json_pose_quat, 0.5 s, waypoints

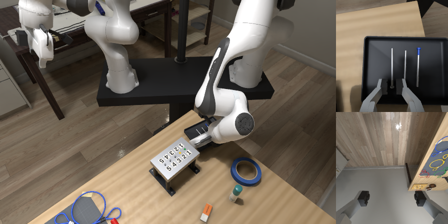R 370 -560 382, 21 -31 -93, 82 57 0, 80. L 482 37 34, -46 -23 -86, -46 89 0, 14. Camera 1020 -168 799, -67 5 -74, 7 100 0
{"right": {"position": [0.370, -0.560, 0.382], "rotation": [0.169, 0.455, 0.870, -0.090], "gripper": 0.080}, "left": {"position": [0.482, 0.037, 0.034], "rotation": [0.260, 0.228, -0.936, 0.061], "gripper": 0.014}}

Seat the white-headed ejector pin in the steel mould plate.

{"left": {"position": [0.482, 0.037, 0.019], "rotation": [0.261, 0.226, -0.936, 0.065]}}
